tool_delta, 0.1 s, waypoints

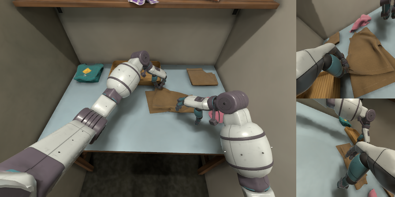R 210 609 382, -3 100 4, -68 -5 73, 100, tips 21 -2 153, 30 118 154, 6 118 154. L 69 666 652, -1 100 0, -98 -2 -20, 0, tips 21 -54 151, 30 -67 154, 6 -66 153. Base. Camera 1529, 0 78 63, 100 0 0

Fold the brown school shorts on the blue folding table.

R500500500t500500500i500500500m500500500 L500504495500500498500t503484494i499513495m500504498 B500500500
